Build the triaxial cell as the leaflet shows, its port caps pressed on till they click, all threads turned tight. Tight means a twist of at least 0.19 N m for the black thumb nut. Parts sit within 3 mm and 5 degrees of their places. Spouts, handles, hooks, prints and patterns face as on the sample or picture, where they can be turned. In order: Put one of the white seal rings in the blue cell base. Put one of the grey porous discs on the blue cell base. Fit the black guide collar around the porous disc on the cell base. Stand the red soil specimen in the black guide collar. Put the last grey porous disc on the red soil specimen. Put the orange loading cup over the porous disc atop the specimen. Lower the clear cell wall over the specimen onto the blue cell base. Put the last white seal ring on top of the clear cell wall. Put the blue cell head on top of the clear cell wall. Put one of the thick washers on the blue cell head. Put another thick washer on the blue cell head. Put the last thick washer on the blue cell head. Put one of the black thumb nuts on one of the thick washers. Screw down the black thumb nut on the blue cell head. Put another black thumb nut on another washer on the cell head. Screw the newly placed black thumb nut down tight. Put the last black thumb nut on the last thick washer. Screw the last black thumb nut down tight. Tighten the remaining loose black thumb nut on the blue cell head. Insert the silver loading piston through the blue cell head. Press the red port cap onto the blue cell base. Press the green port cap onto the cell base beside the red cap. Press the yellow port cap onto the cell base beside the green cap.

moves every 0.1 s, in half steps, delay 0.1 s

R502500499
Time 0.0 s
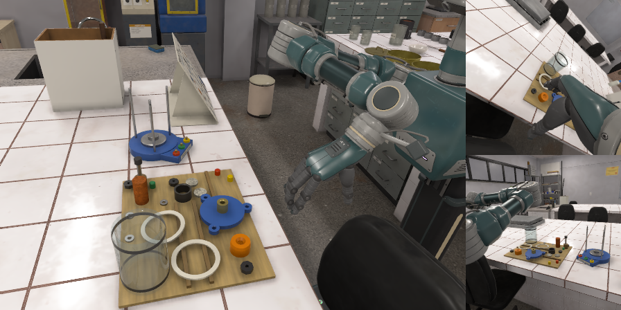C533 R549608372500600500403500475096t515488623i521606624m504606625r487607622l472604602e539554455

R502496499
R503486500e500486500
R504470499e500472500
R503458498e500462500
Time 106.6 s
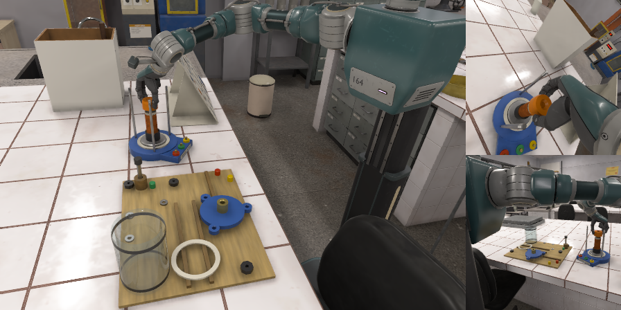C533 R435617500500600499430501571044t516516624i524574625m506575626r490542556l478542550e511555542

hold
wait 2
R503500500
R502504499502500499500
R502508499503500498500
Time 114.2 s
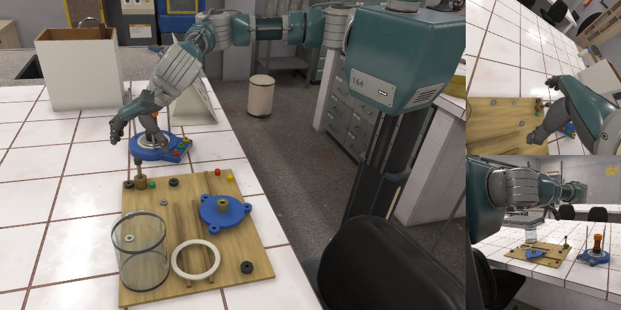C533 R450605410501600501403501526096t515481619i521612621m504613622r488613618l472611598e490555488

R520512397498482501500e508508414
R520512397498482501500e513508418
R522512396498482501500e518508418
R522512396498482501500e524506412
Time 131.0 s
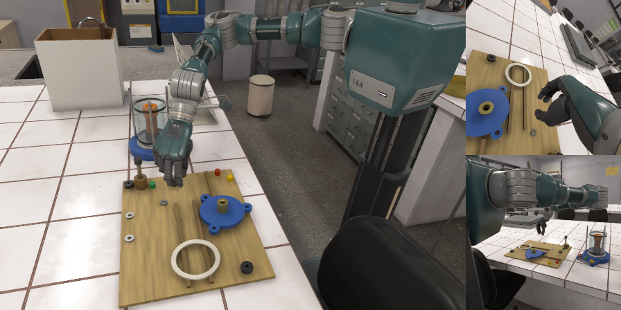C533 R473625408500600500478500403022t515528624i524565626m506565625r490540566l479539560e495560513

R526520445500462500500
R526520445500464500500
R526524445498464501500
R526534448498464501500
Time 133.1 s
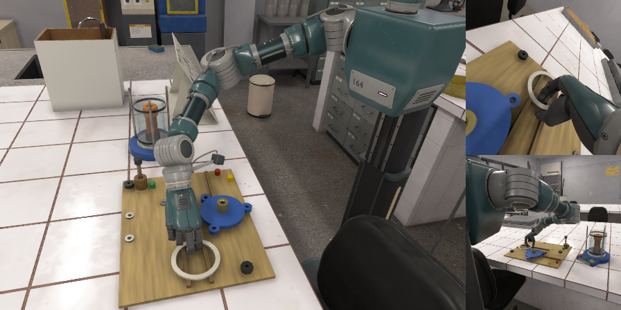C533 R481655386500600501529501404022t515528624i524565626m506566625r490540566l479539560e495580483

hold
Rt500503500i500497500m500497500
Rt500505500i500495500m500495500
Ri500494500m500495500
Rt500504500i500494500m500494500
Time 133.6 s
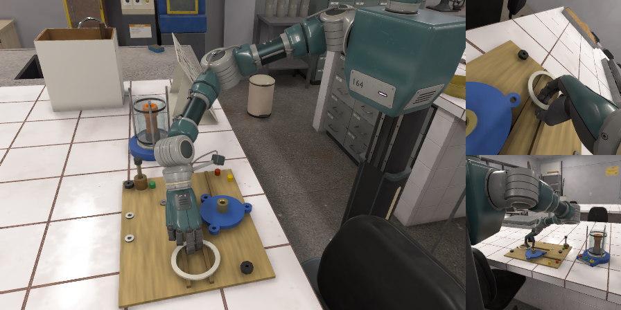C533 R481655386500600500529500404017t515530624i524563626m506563626r490540566l479539560e495581483

Rt500504500i500494500m500495500
Rt500504500i500494500m500494500
Rt500501499i500498499m500499499
Rt500506498i499497498m500498498r500500499l500500499
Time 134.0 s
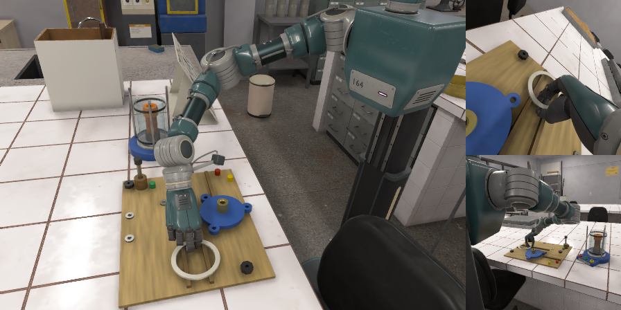C533 R481655386500600500529500404009t515533625i524557626m506557626r490540566l479539560e495581483

Rt501511497i499496498m500497498r500500497l501500497
Rt501513496i499495498m500495498
Rr500500497l501501497
Ri499493498m500494497r500500497l501501497
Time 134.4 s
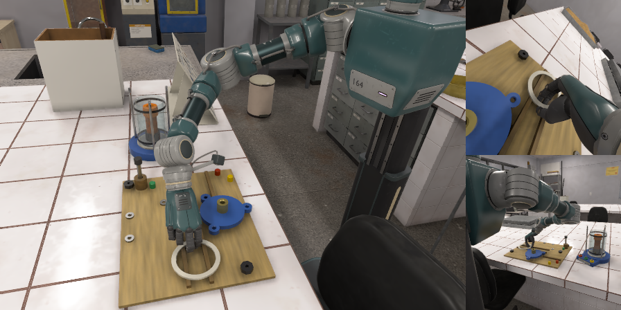C533 R481655386500600500529500404007t515535624i524557625m506558625r490540564l479539557e495581483

Rr500500497
Rr500500497l500500498
Rr500500497l500500498
R504496499
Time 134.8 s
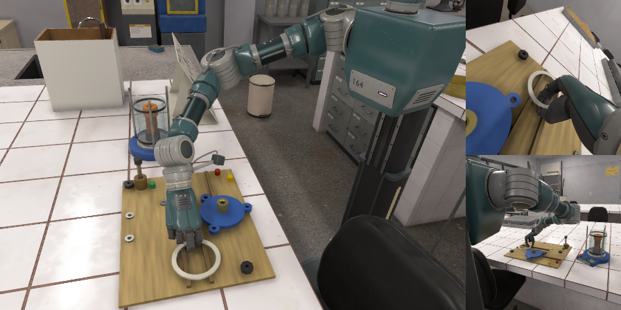C533 R481655386500600500529500404007t515535624i524556626m507557625r490540561l479540554e495581483

R504478499m499494498r500501497l500501498
R503454500
R502432499e488462514
R501420502500504500500e486454518
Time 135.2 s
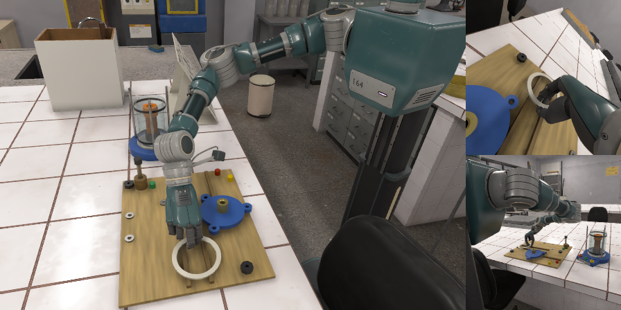C533 R482650386500600500529501404007t515535624i524556626m506557626r490541557l479540552e494578484

R498422517498514501500t502511497r499501499l500501499e488456537
R491434534497524502500e492460556
R489452546498530504500
R487468550498534504500r500502499
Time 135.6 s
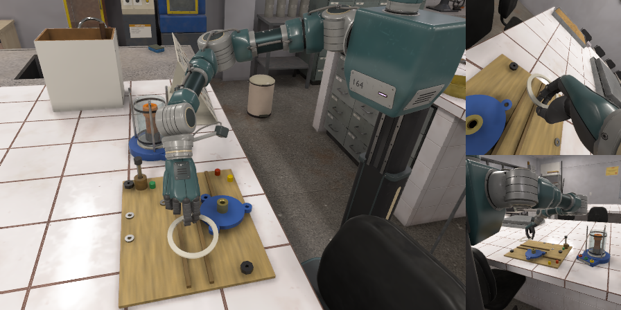C533 R480634390498600499520499402007t515535624i524556626m506557626r490541556l478541551e492568492

R486478548496536505500
R486476548496538505500
R489476548496538505500
R487476550498536504500
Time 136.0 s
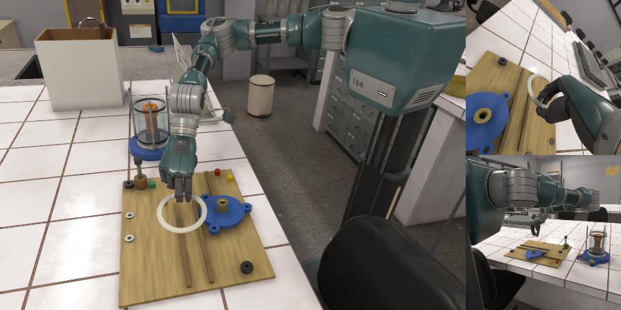C533 R476628401494600498493497400007t515535624i524556626m506557626r490543556l478542551e493563506

R486476548498536504500
R486476548496538505500
R486478548496538505500
R486476548499536506500
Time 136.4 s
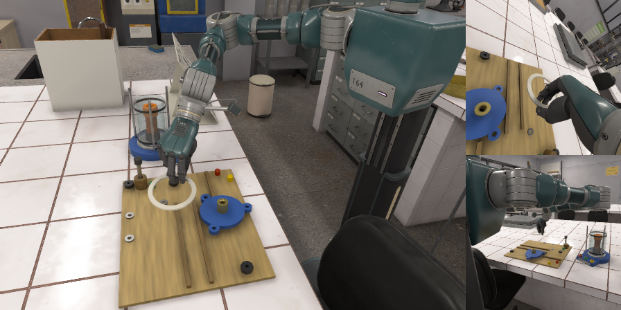C533 R473623412490599497466494406007t515535624i524556626m506557626r490543556l478542551e496561517

R486476548499536506500
R486476548496536505500e517490535
R487478550496536505500
R486476548498538507500
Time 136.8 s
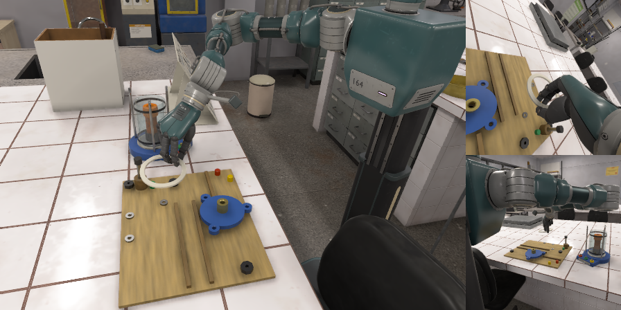C533 R469618423486599499442491419007t515535624i524556626m506557626r490543556l478542551e500560525

R486476548499538506500
R486476548498536504500
R486476548496536505500
R486476548498536507500
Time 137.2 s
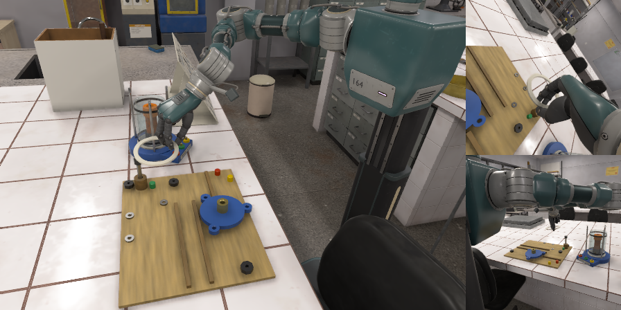C533 R465613434482598501422487439007t515535624i524556626m506557626r490543556l478542551e503559531

R486476548499536506500
R488476547498536504500
R486476548496536505500
R486476548498536507500
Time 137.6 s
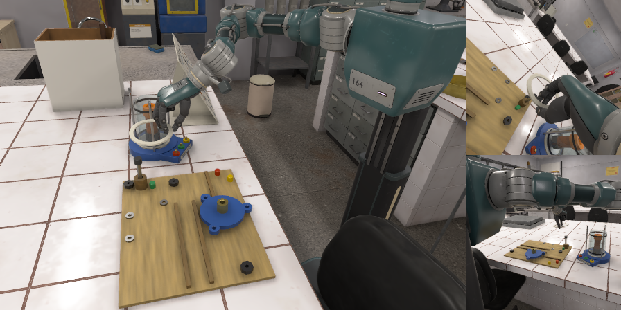C533 R461608445479598504409482462007t515535624i524556626m506557626r490543556l478542551e506558535

R486476548499536506500e505488506
R486476548499538506500
R485476546496538505500
R485476546496536505500
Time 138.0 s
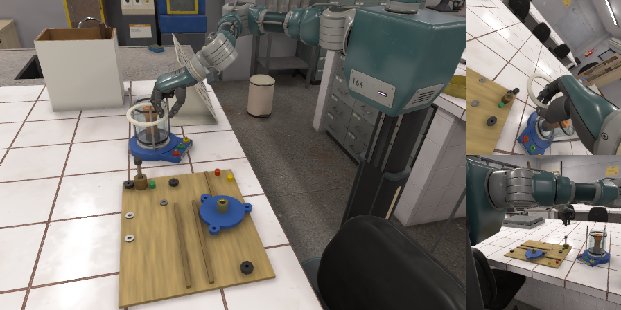C533 R457603456477597508403478489007t515535624i524556626m506557626r490543556l478542551e507556537

R485476549499536506500
R486474548499536506500
R486476548498536507500
R485476549498536507500
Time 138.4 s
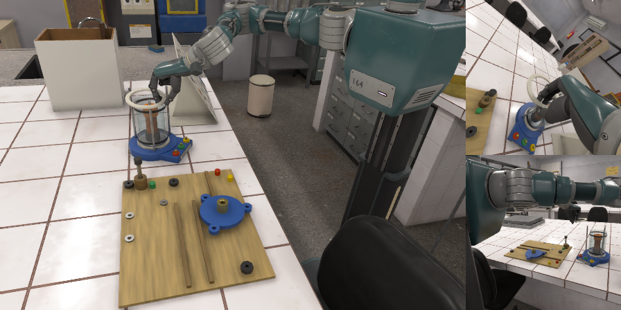C533 R453598467476596512405474517007t516535624i524556626m506557626r490543556l478542551e508556538

R485476549498536504500
R485476546498538504500
R485476546499538506500
R485480546498536507500
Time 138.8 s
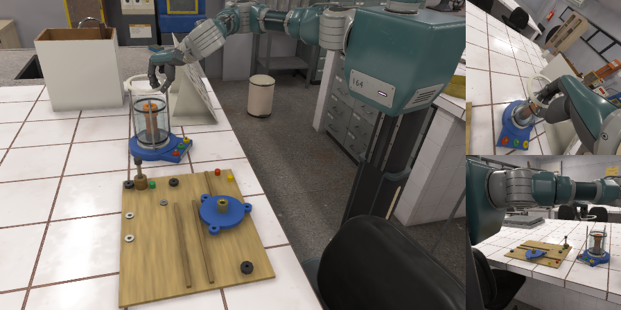C533 R449593478477596517414472543007t516535624i524556626m506557626r490543556l478542551e508555539

R487496545498534507500e500494500
R488514544498532504500
R493542530500524503500
R496568515500514503500
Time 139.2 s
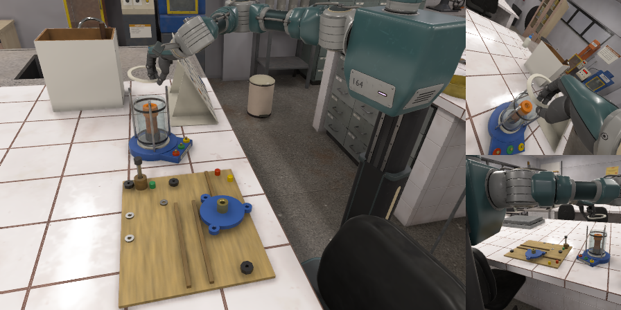C533 R446592488478595521429470564007t516535624i524556626m506557626r490543556l478542551e508554539

R501576504
R503568500
R504550499
R504530499
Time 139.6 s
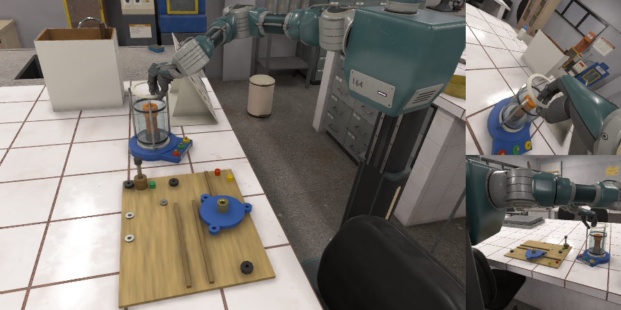C533 R445608491479595522434470568007t516535624i524556626m506557626r490543556l478542551e508559538

R503520498
R503518498
hold
hold
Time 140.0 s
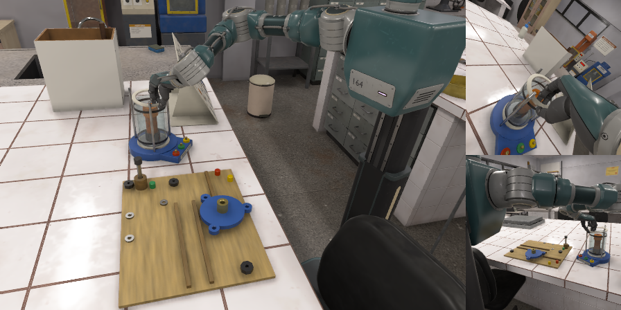C533 R445614490479595522434470568007t516535624i524556626m506557626r490543556l478542551e508561537

hold
hold
hold
R501500502495500494500
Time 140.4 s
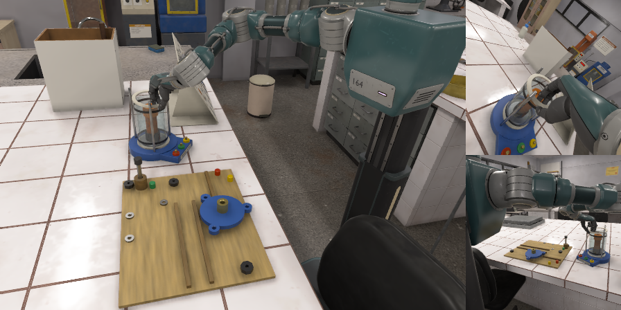C533 R445614491479595522434470568007t516535624i524556626m506557626r490543556l478542551e508561537

R500500503489500488500
R500500503487500490500
R501502502488500491500
hold
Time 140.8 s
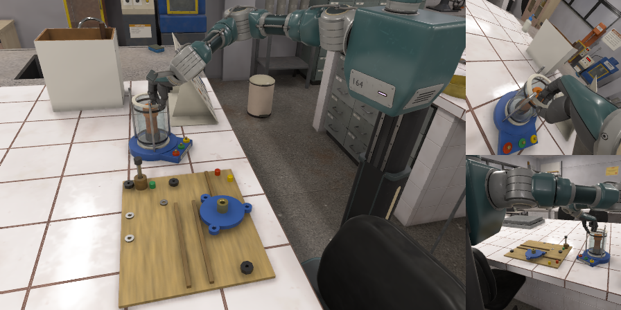C533 R445614491485598515432479570007t516535624i524556626m506557626r490543556l478542551e509560539

hold
hold
R502498499
hold
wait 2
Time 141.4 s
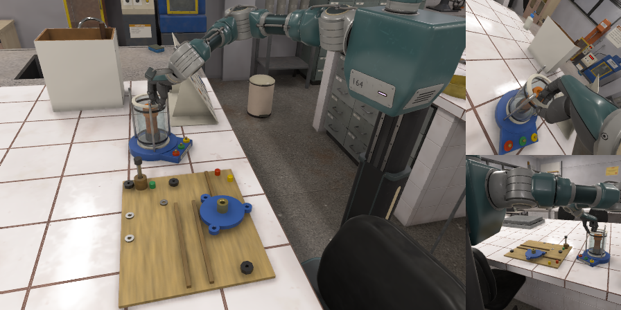C533 R444614491487598513432482571007t516535624i524556626m506557626r490543556l478542551e509560539

R504500499t502507498i499496498m500497498
Rt500501500i500499500m500499500
Rt500499500i500501500m500501500
Rt500498500i500501500m500501500
Rt500498500i500502500m500502500
Rt500497500i500503500m500503500
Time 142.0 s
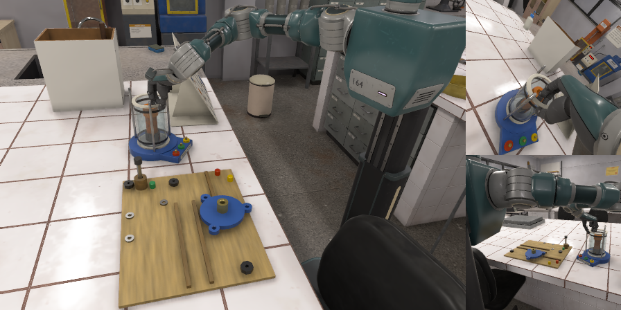C533 R444614491487598513432481571010t516533624i524558626m506559626r490543556l478542551e509560539

Rt500496500i500506500m500505500r500498502l500499502
Rt500498500i499504500r500499504l500499503
Rr500497505l501497504
Rr500499506l501499505
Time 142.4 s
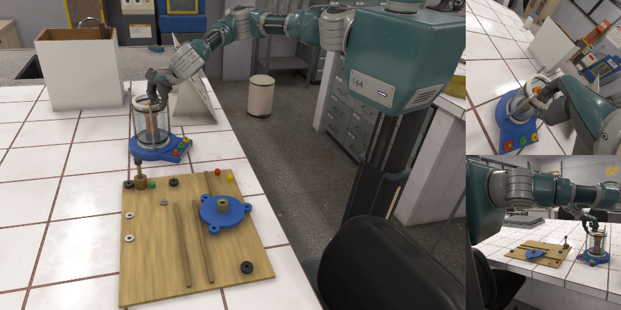C533 R444614491487598513432481571018t516530624i524563626m506563626r490542558l478541553e509560539

hold
Rr500500504l500500503
R503492500t499500500
R503476500r500500502l500500502
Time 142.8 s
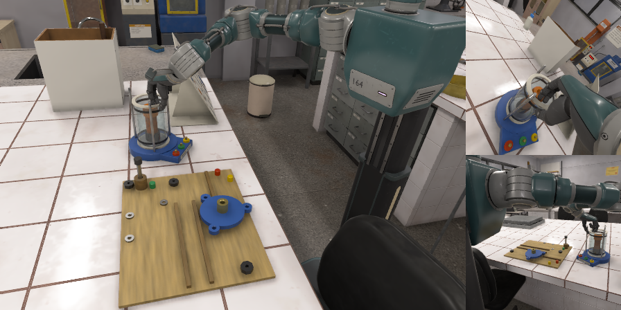C533 R444614491487598513432481571019t516530624i524563626m507564626r490540564l479539558e509560539

R504466499
R503466498r500500501
R503474498
R502486499500500497500
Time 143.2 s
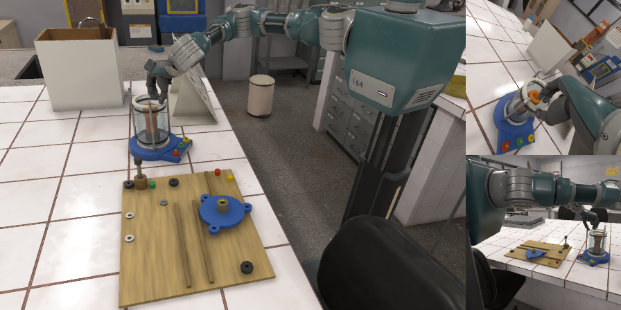C533 R444608491486598513432481571019t515530624i524563626m507564626r490540566l478539559e509558540

R503496500
R503498500500500500500
R504498499
hold
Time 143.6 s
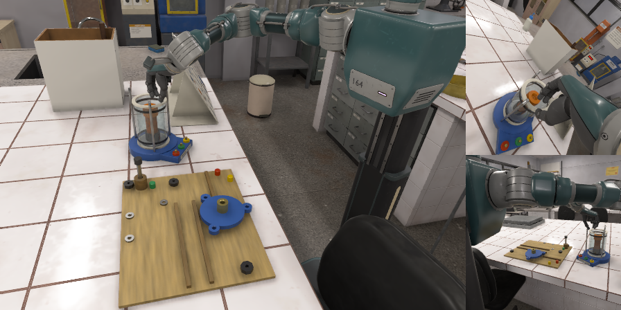C533 R444607491488598513431482571019t515530624i524563626m507564626r490540566l478539559e509558540

hold
R504472495
R509450488500498500500t500498500i500502500m500502500
R522454473499494498500t500493500i500508500m500507500
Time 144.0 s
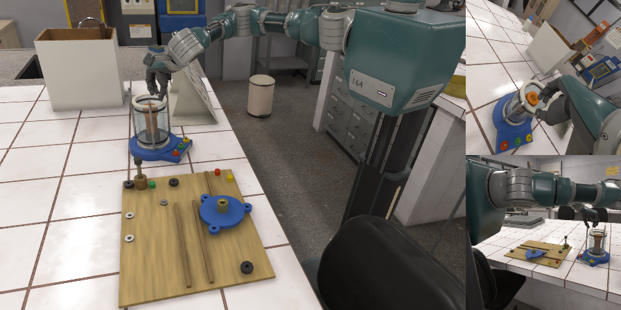C533 R445603491487598513431482570019t515530624i524563626m507564626r490540566l478539559e509558540

R536474455499492498500t500489500i500512500m500511500
R547502437498488497500
R553528425498486494500e481510474
R558540418498484494500e477514467
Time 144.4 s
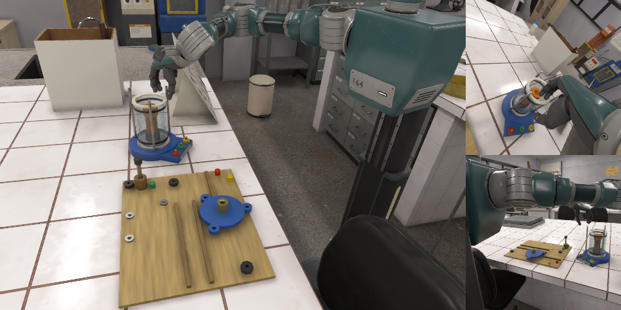C533 R453601480489599510426485565040t515520625i524575626m507574626r490540566l478539559e507558537

R560540417498484497500
R560542420496484495500
R560542420496484495500
R560542420496486495500
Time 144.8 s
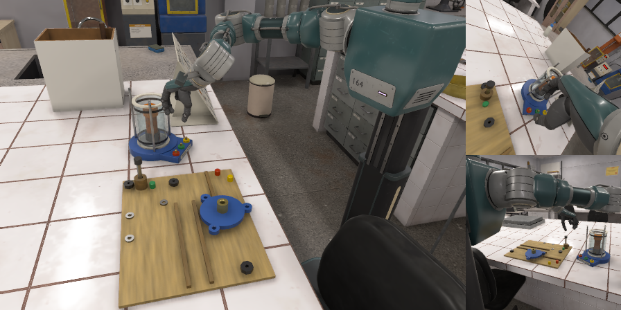C533 R465610462491599507418488556041t515519624i524576626m507575626r490540566l478539559e502562528

R560542420498486494500e478528441
R558540418498484494500e476512435
R558540418496484495500e475498431
R560540420496484495500e475484426
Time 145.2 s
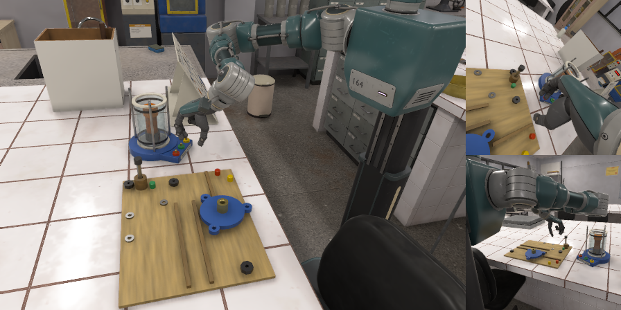C533 R478619444494600505412492546041t515519624i524576626m507575626r490540566l478539559e496568514

R560540420496484495500e477480420
R557540419496484495500e483490418
R558542421496484495500e492510420
R556542425498486494500e501526424
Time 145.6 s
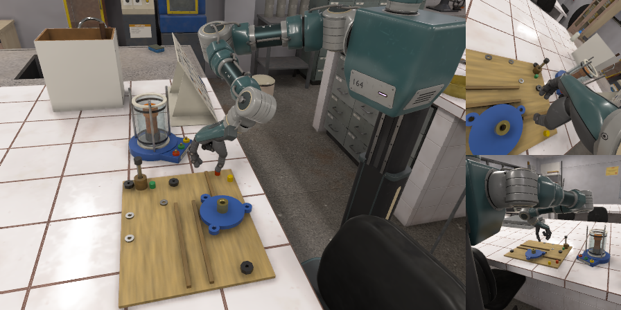C533 R490628426497600502407496536042t515519624i524576626m507575626r490540566l478539559e491565496

R551542431498486494500e507532432
R535542453498490497500
R519540478
R508526494
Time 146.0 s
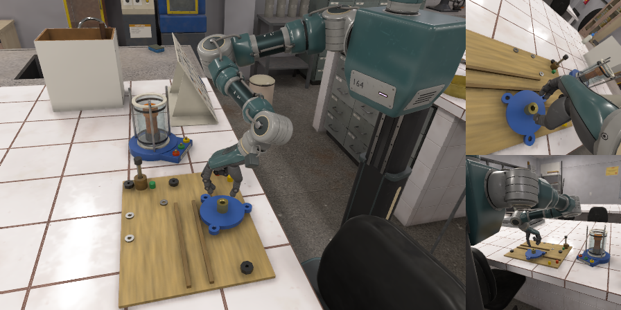C533 R499638414500600501404500528042t515519624i524576626m507575626r490540566l478539559e492571482

hold
hold
hold
R502498499
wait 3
R503516500
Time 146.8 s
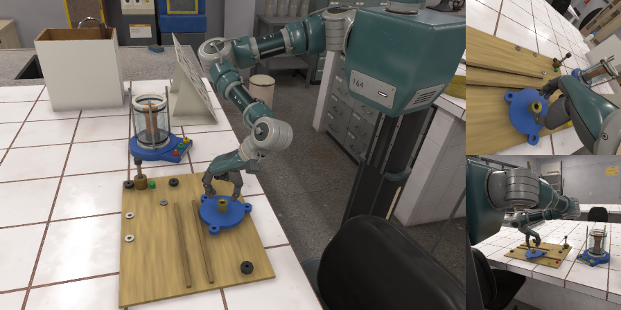C533 R499640413500600500404500528042t515519624i524576626m507575626r490540566l478539559e493574481

R504532502500498500500e506508501
R503536500
R503530500
R503518500
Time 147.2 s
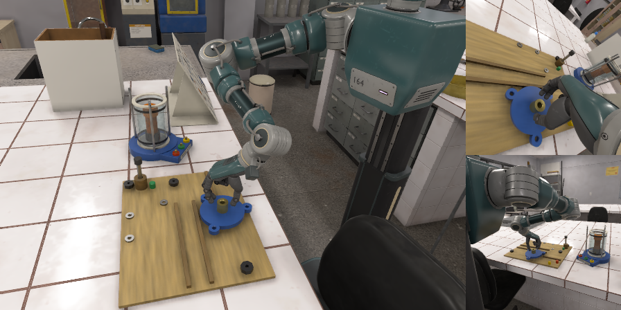C533 R499645414500600500404500527042t515519624i524576626m507575626r490540566l478539559e494575481

hold
hold
Rt500505500i500495500m500496500
Rt500507500i500493500m500494500
Ri500493500m500494500
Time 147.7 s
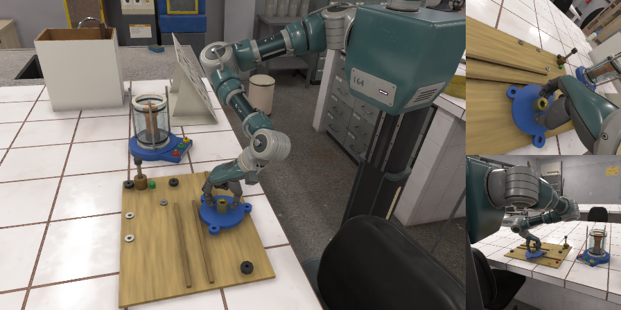C533 R499648414500600500404500527040t515519625i524575626m507574626r490540566l478539559e494576481

Rt500505500i500493500m500494500
Rt500504500i500493500m500494500
Rt500499500i500493500m500494500
Rt500501499i500497499m500498499
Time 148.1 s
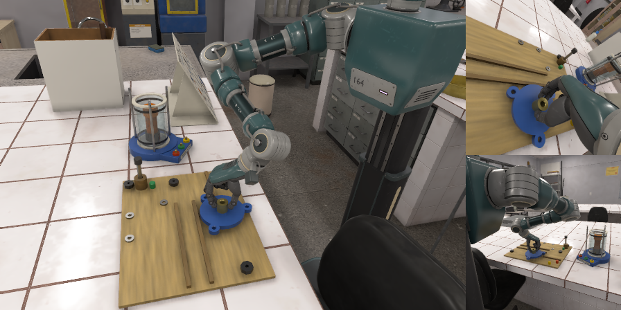C533 R499648414500600500404500527026t515526625i524566626m507567626r490540566l478539559e494576481

Rt501511498i499494498m500496498r500500499l501500499
Rt502521495i499492497m499493497r500500497l501500497
Rt503526492i498488496m499490496
Rr500500497
Rt503524492i498486496m500489496r500500497l500500498
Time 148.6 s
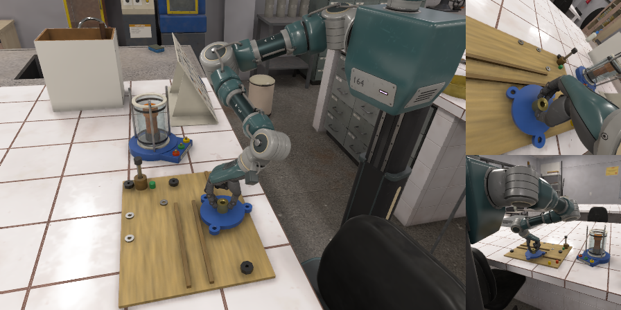C533 R499648414500600500404500527022t515527624i524564626m506564625r490540563l479539557e494576481

Rl500500498
Rt502517495i499489497m500492497r500500497l500501498
Rr500500497l501501498
R502496499i498490497l500501498
R503478498r500501498l500501498
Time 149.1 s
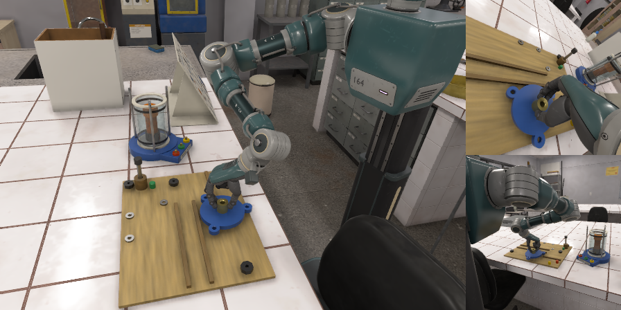C533 R499648414500600500404500527022t514527624i525564626m506564625r490540560l479540554e494576481

R503452498
R502420499t503520494i498488496r500501498l500501498e488460507
R502396503t503522493i498487496m500491496r499501499e482432506
R496388511498498501500t503525492i497486495m500490496r499501499e478398511
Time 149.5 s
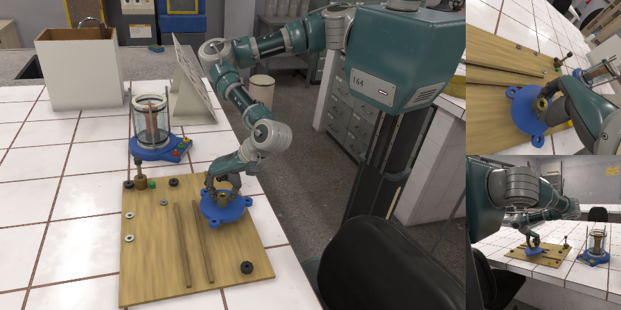C533 R499639414500600500404500527022t515527624i524564626m506564625r490541557l478541552e493572481

R485394524500496500500r499501499e483394528
R470410543500494500500m499490496r500502499e493422563
R459426561500490500500e503444590
R450444573500488500500e510460613
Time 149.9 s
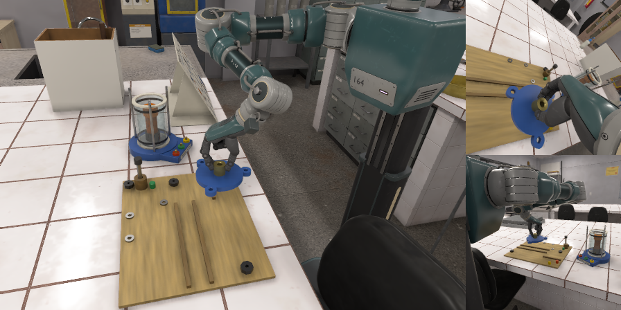C533 R495617419500600499403500524022t515527624i524564626m507564625r490542556l478542551e489553489

R445456577500486500500
R445462579500486500500
R445462579501486502500
R443464578501486502500
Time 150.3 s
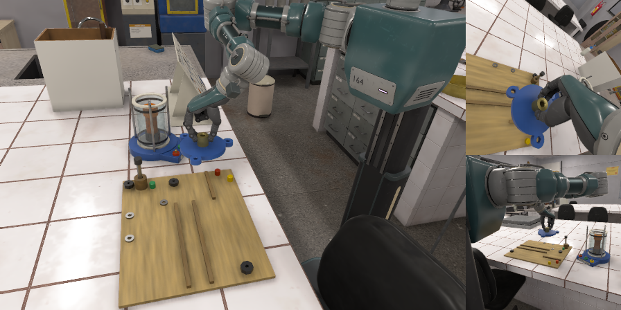C533 R483608436500600499401500514022t515527624i523564626m506564625r490543556l478542551e494546514

R443464578500486500500
R445464579500486500500
R445464579500486503500
R443464581500486503500
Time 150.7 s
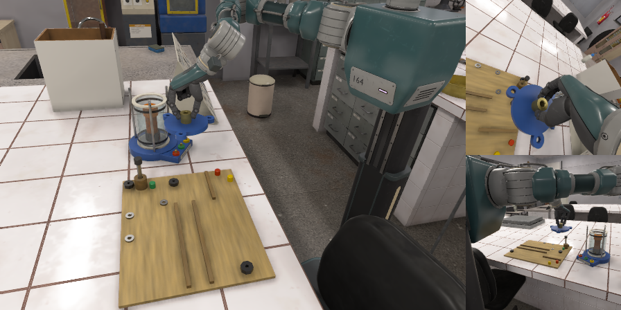C533 R470601454500600500400500503022t515527624i523564626m506564625r490543556l478542551e506545536

R443464581500486500500
R442462579500486500500
R443464578500486500500
R443464578500484503500
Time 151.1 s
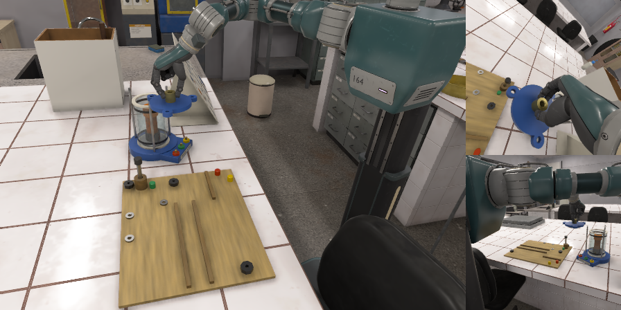C533 R457594472500600499400500493022t515527624i523564626m506564625r490543556l478542551e518546550

R445464579500484503500
R445466579500486500500
R447476575500488500500
R459504561501490502500
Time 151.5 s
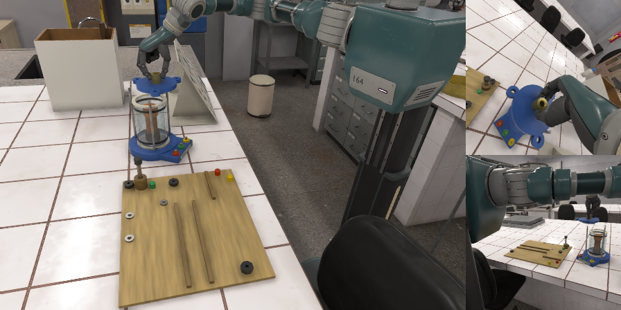C533 R443587489500600499402500482022t515527624i523564626m506564625r490543556l478542551e525547555

R473530543501492502500
R487544522
R496540508500498503500
R503524500
